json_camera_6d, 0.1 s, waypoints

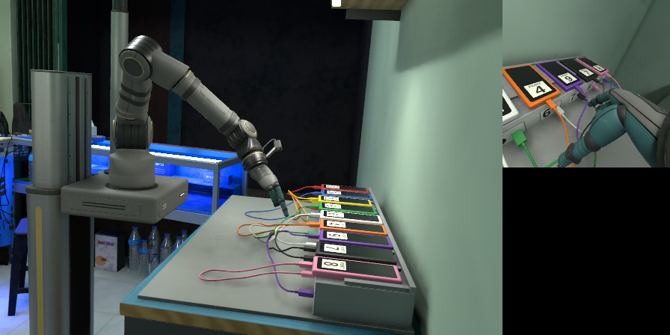R 75 98 1143, 40 88 25, 14 21 -97, 61, tips 13 -11 103, 13 89 104, 5 36 62. Base. Camera 1250, 6 -98 -17
{"arm": {"position": [0.075, 0.098, 1.143], "rotation": [0.908, -0.417, 0.037, 0.135, 0.208, -0.969], "gripper": 0.061, "thumb": [0.013, -0.011, 0.103], "index": [0.013, 0.089, 0.104], "middle": [0.005, 0.036, 0.062]}, "base": [0.000, 0.000, 0.000]}

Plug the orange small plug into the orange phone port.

{"arm": {"position": [0.053, 0.087, 1.146], "rotation": [0.876, -0.426, 0.227, 0.338, 0.207, -0.918], "gripper": 0.061, "thumb": [0.012, -0.011, 0.103], "index": [0.013, 0.089, 0.104], "middle": [0.005, 0.037, 0.062]}, "base": [0.000, 0.000, 0.000]}
